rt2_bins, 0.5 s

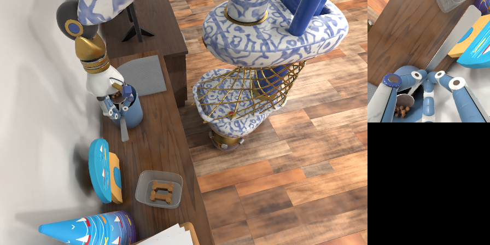R 567 307 153, 1 23 -97, 99 14 4, 0, tips 0 -12 145, 4 4 146, -6 4 146. Camera 441 669 633, -9 -50 -86, -97 24 -4

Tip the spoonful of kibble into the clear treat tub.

0 128 131 126 111 127 128 188 128 128 128 128 128 128 128 128 128
